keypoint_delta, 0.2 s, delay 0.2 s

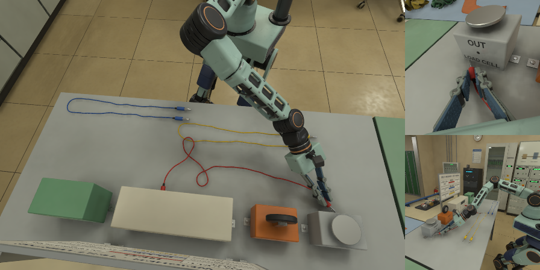R 370 725 130, 47 55 -69, -83 1 -55, 13. Camera 754, -2 90 44, 100 3 0

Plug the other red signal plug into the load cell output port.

R526482526448501467466501490
